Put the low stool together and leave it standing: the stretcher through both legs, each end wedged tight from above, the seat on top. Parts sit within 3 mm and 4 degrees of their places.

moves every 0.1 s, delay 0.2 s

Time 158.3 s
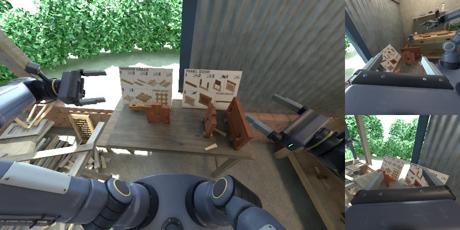C551 R570565308448507585583481552110e546541206 L439565335598507521518529406110e414537255

hold
hold
hold
hold
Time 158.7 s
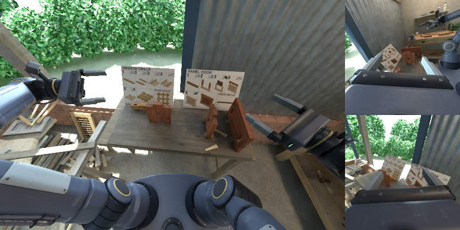C551 R570565308448507585583481552110e546541206 L440565335598507520518529406110e415537256

hold
R494504503500498499500 L501501499499499503500
R486509509500496497500 L503502499499497506500
R474517516501493494500 L505504498498495511500
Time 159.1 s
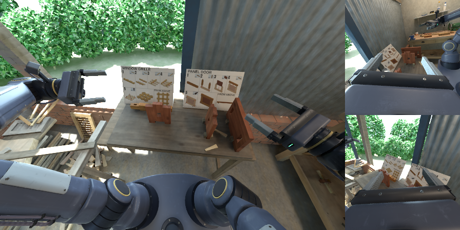C551 R570565308448507585583481553110e547541206 L440565335597508521518529406110e415537255

R466523522501491492500 L506506497497494514500
R461527526501489491500 L506508496496493517500
R459529530501489489500 L507509497495492518500
R462529533501491489500 L507508498495492519500
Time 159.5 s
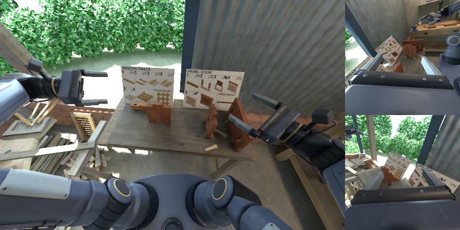C551 R557574317438512578573472562110e555539209 L442568334592527528520529406110e421534249

R464529535501493489500 L507509500494493519460
R467528538501495489500 L508510501494494518460
R469528542501497489500 L509512503493494518460
R472528544500499489500 L511514507492495518500
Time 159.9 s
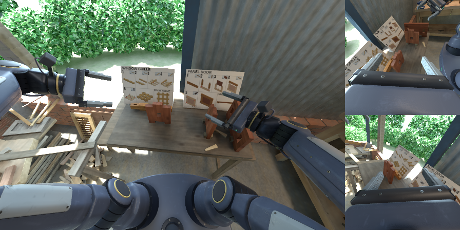C551 R540587334433523570559459570110e568535224 L445572334577555534523526406110e427532242

R475528546500501489500 L513517511491497518500
R478526548499503490500 L516523518490500516470
R480526550498504490500 L519528524489503513500
R482526551498506490500 L521533531490506508500
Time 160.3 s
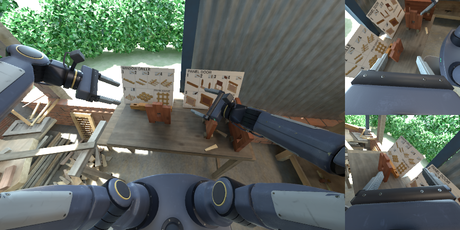C551 R529599353438533571553452569110e579533247 L451581340560576527519518404070e424533244

R484525552497507491500 L520537534491508504500
R485526552495508492500 L519541534492510501500
R486526551494508492460 L517542533494510499500
R484527549492508493460 L515543532496510497500
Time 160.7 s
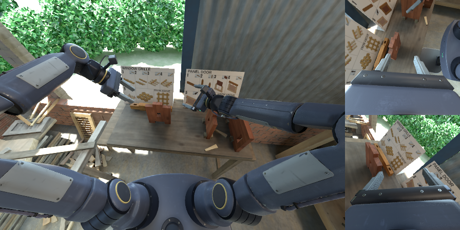C551 R522610374449544574553449567110e582537271 L459597353558581509506506400065e413540268

R483527547491507494460 L513544530497509496500e489534554
R481529544489505494500 L511543527497508496500
R477531542487503495471e493534555 L510542524498507497500
R472532536485501496500e497543556 L508532518499505498500
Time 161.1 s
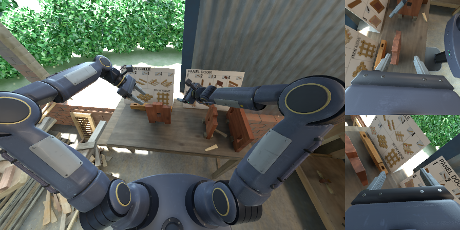C551 R516620391458556571554453570082e575544293 L464613364562578498495501400065e409553290

R467532525484497497500e496547552 L505520510499502499500
R463532516484493498500e494550548 L503509504500501499500
R460530508484490499500e487550542
R460527501485487500500e482547535 L500499499
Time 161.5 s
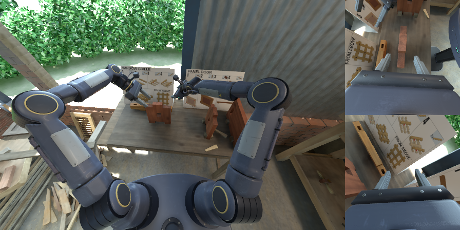C551 R502634403459573554549468581068e573562314 L466623370564577493490500401065e409561299

R461525495486486500500e478543529
R462523491487485500500
R462521488488484500500
R465519487490485500500
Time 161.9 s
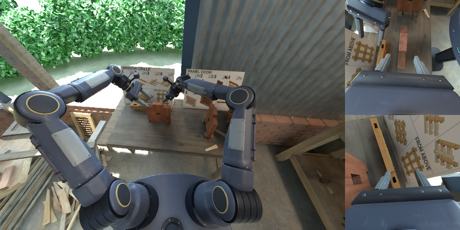C551 R484646401450583526529488595068e564580326 L466623370564577494490500400065e409561299

R470516488491486500500
R480511491494490500500e475527508
R487506494496494500500e484521504
R495502497
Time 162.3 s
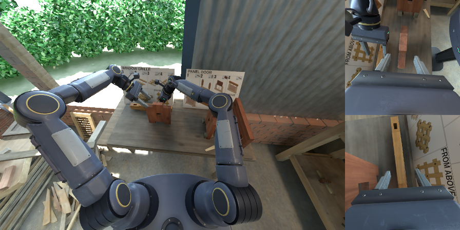C551 R473652398447585508513499599068e552593331 L466623370564577494490500400065e409561299

hold
hold
hold
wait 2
R502498498 L501498498
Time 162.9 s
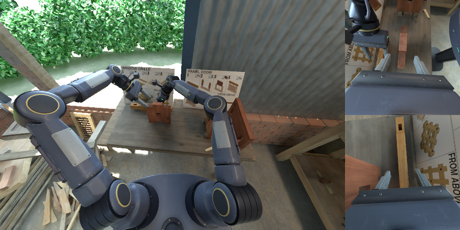C551 R472653397447585506511500599068e551595332 L466623370564577494490500400065e409561299

hold
hold
hold
R497504500 L504504499
R494510501 L508510498
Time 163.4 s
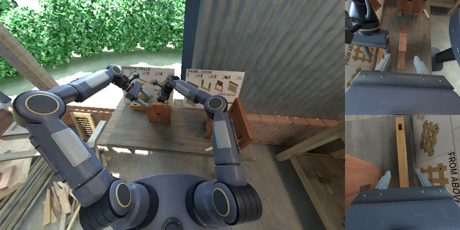C551 R472652397447585506511500599068e551595332 L466623370564577494490500400065e409560299

R490518501 L513517498
R487522502500500501500 L517522498
R486524501 L519524498
R486522500 L519523497
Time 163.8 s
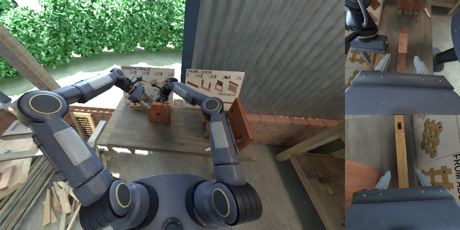C551 R468659398447585505511500599068e547600333 L471629369564577494490500400065e410562301

R489517500 L515517497
R493512500501500500460 L511512498500499500460
R496507499501500500460 L507507498500499500460
R498503499500500500460 L505504499500500500460
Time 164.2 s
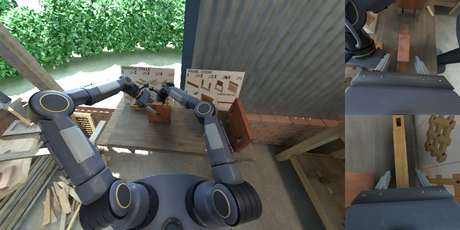C551 R463667399447585505511500599068e541606333 L477637369564577494490500400065e411564304

L503501499500500500460
R500500499500500500460 L501500499500500500460
R501500498500500500460 L501499498500500500466
R501499498500500500469
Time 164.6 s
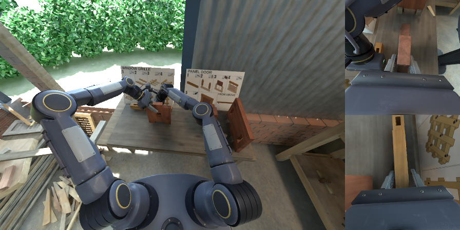C551 R462668399447585505510500599031e539607333 L478638369564577494491500400025e411565305

L501499499
hold
hold
hold
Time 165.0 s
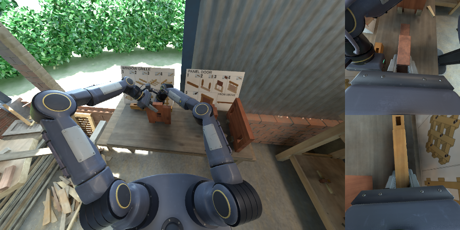C551 R462668399447585505511500599030e540607333 L478638369564577494490500400024e411565305

hold
hold
hold
R501499497
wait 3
R501493499 L501493499
R501486499 L501486499
R501475499 L501477499
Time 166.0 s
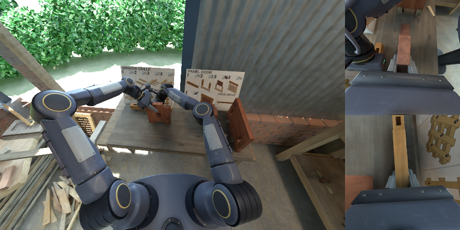C551 R462668398447585505510501599030e540607333 L478638368564577493491499400024e411565304

R501469498 L501472498
R501472498 L501476499
R501481498 L501486499
R501491499 L500494499
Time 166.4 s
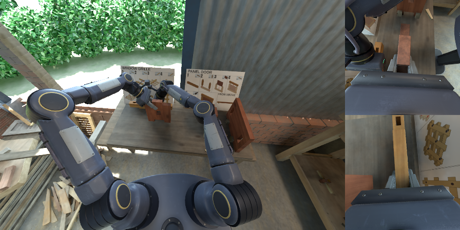C551 R462659398447585505510500599030e540601332 L478630368564577494491500400024e413561302

R501495499
hold
L501498499
R503498498 L500498499
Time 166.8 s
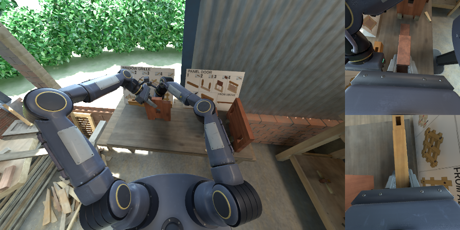C551 R462655398447585505510501599030e540600332 L478628369564577494491500400024e413560302

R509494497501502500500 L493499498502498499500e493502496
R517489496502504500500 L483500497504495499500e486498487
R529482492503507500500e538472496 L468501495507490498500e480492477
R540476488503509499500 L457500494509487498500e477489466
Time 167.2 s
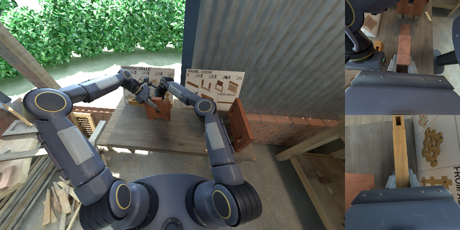C551 R465654398448585508513499599030e545597332 L475628368564576498494502400024e410560299

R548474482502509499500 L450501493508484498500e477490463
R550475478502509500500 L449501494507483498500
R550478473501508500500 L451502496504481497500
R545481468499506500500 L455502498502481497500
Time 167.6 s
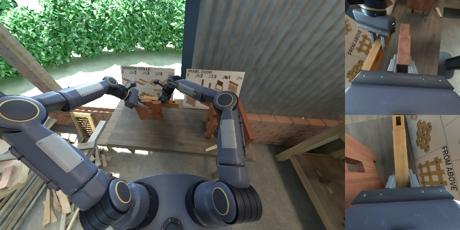C551 R481646393450585516524496597030e567580326 L458629367565574518513513402024e401555284

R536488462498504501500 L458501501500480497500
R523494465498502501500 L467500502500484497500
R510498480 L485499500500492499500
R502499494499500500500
